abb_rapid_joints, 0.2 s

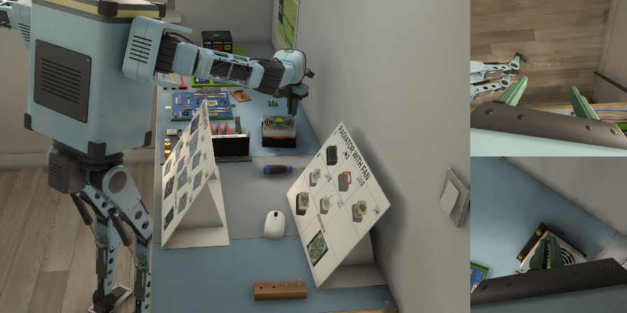R joints 81 43 -75 62 -107 79 -155, 575 -399 87, 4 -3 -100, -12 -99 3, 7. L joints 117 103 -97 141 -88 96 -28, 241 419 263, 0 1 -100, 91 41 1, 82. Torso joints 490. Base. Camera -1075 -1255 1021, 70 48 -53, 57 -82 2
T_ROB_R: MoveAbsJ [80.6,43.1,-75.5,62.1,-106.7,78.8,-154.6], vmax, fine, tool0;
T_ROB_R: g_MoveTo 7.5;
T_ROB_L: MoveAbsJ [117.1,103.2,-96.7,141.4,-88.0,96.3,-27.6], vmax, fine, tool0;
T_ROB_L: g_MoveTo 82.2;
Set_torso [489.8];
Set_base [0.0,0.0,0.0];

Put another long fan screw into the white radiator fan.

T_ROB_R: MoveAbsJ [80.2,42.8,-75.6,61.6,-106.8,78.2,-154.8], vmax, fine, tool0;
T_ROB_R: g_MoveTo 0.0;
Set_base [-0.1,0.1,0.0];
